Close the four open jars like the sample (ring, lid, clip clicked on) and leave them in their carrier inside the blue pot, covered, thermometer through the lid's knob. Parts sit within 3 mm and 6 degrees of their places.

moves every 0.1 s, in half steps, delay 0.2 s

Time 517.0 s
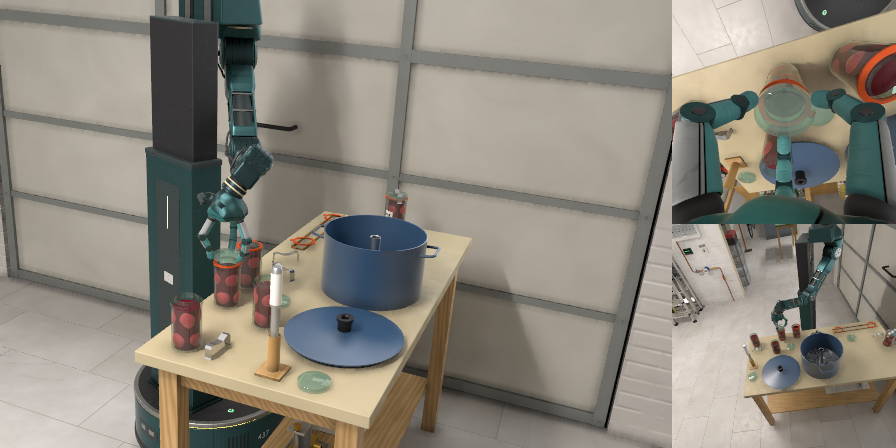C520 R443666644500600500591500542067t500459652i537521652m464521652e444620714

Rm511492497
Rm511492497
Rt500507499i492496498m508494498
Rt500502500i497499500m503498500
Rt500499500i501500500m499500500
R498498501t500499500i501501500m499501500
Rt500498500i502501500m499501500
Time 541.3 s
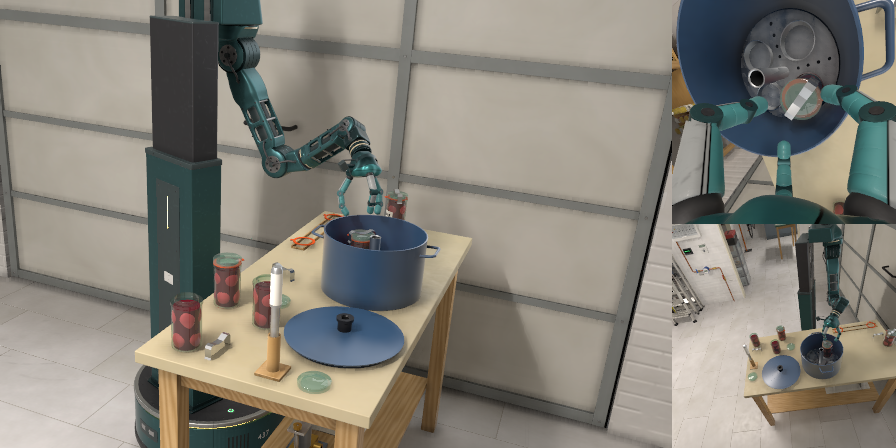C520 R530650699512594468466534588081t500461652i546527652m454526653e465635757

R478532618512506511500
R482538618512504511500
R487538617514504510500
R492540619514506510500
R499540619514506510500
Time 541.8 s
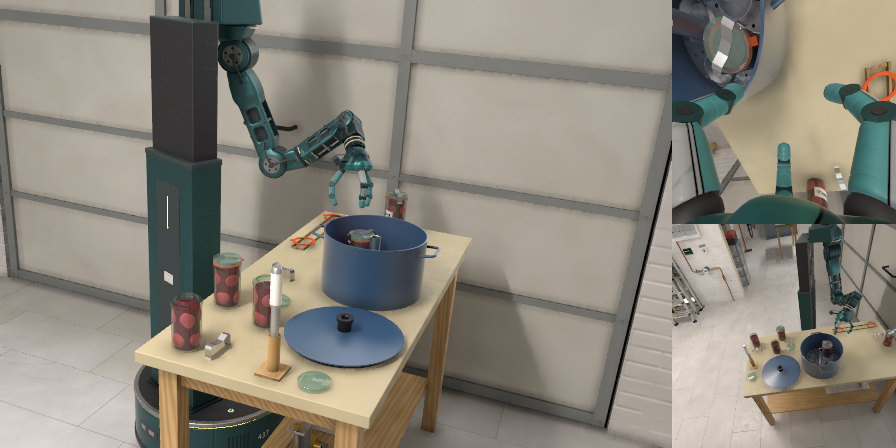C520 R523656731502597477467523592099t500442652i550529652m450529653e461638768

R507540619514504510500
R512538620514504510500
R517538620514504510500
R522538616514504510500
R526538616514506508500
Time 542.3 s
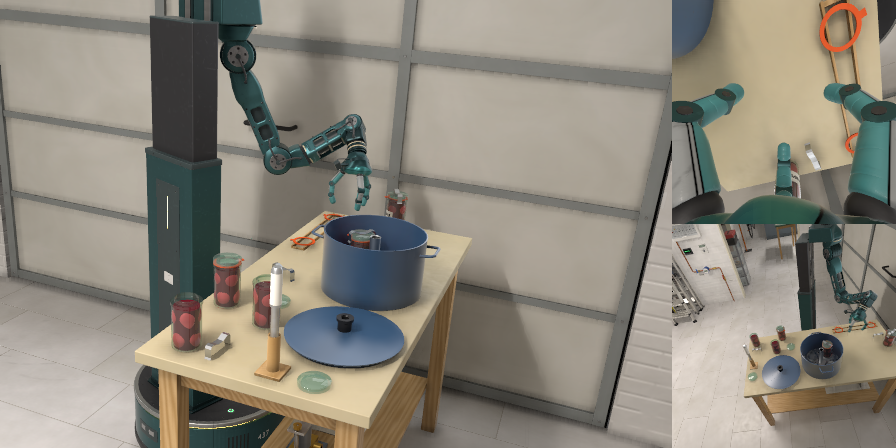C520 R523666764492599488470509595099t500442652i550529652m449529653e463638778

R531538616514506508500
R534536613513504509500
R535534608513504509500
R530528588512504504500
R522520562509502504500
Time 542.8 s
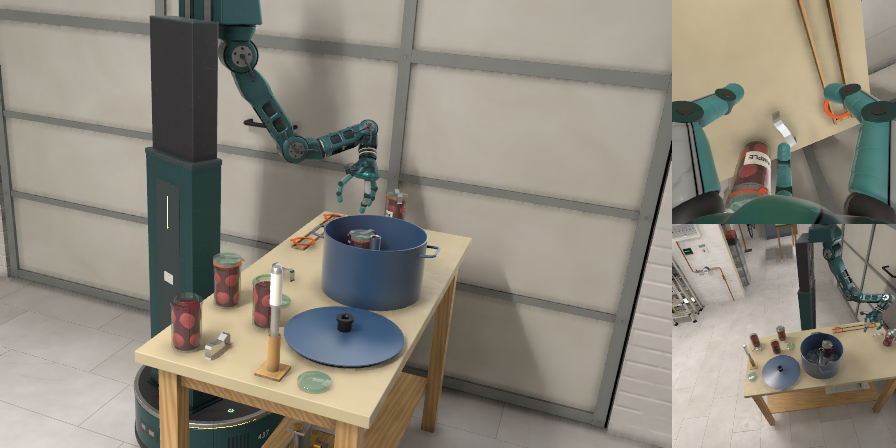C520 R530677797483599499474496596099t500442652i550529652m449529653e474630790

R511510533
hold
hold
hold
R502528499502502499500
